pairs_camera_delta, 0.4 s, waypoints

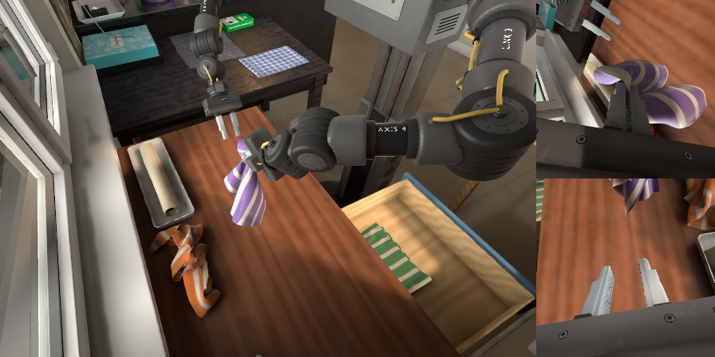R -118 -143 952, 28 95 9, -87 30 -39, 32. L -40 -60 742, -39 -7 92, 52 80 29, 2. Camera 1606, -1 -65 -76

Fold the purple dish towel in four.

R: position x=+14 y=+28 z=-41 rotation rx=-5.4 ry=+4.1 rz=-4.8 | L: position x=-2 y=+3 z=-2 rotation rx=+0.2 ry=+7.6 rz=+8.3 grip=+2
